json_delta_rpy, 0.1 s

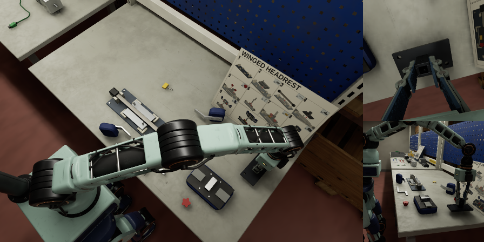R 557 -387 927, 1 -1 -100, 100 -4 1, 27. Base. Camera 165 -324 1830, 33 30 -90, 68 -73 0

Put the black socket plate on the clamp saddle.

{"arm": {"position": {"x": -6.7, "y": 22.4, "z": 4.6}, "rotation": {"roll": 0.0, "pitch": 0.2, "yaw": 3.9}, "grip": 0.00}}
